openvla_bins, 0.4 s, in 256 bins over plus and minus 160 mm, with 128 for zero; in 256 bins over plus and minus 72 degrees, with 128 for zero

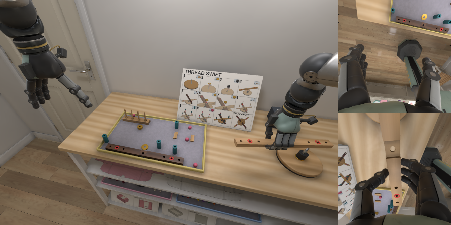R 401 112 588, -1 77 64, 0 64 -77, 24, tips 0 -21 144, 23 20 147, 0 20 146, -23 20 146. L -318 -34 451, 0 77 63, 99 7 -9, 126, tips 0 76 145, 23 -74 147, 0 -74 147, -23 -74 147. Base. Camera 616, -1 -77 -64

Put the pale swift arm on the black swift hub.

126 127 129 128 128 128 19 128 128 128 128 128 128 128 128 128 128 128 128 125 128 130 128 128 128 255 128 128 128 128 128 128 128 128 128 128 128 128 127 124 126
